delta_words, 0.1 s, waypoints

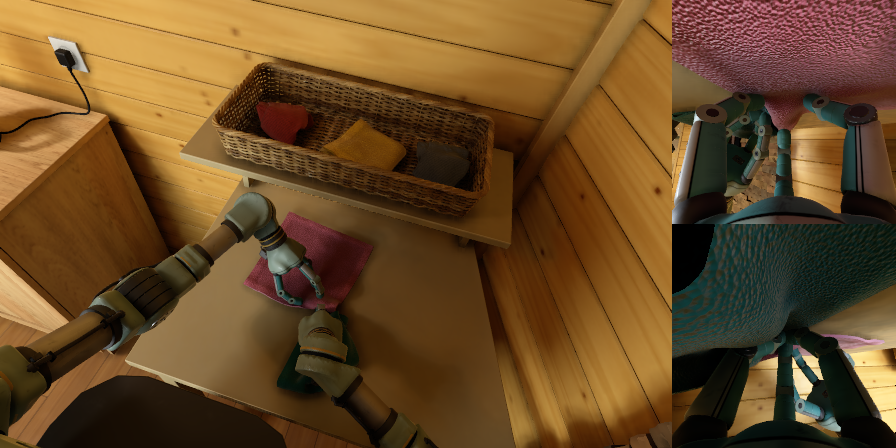R 24 857 387, 0 76 65, -85 -35 40, 0, tips 0 -4 147, 5 4 146, -5 5 148. L 0 848 453, 54 74 -40, 23 33 92, 50, tips 0 33 147, 28 -17 147, -29 -16 147. Base. Camera 874, 6 79 61, 100 -7 0

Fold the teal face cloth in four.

R right 1 down 3 tipaway 0 open 58t500536471i462476457m539476454 L left 3 down 3 away 5 tipaway 0 open 4t500502500i505500501m500500500 B500500500
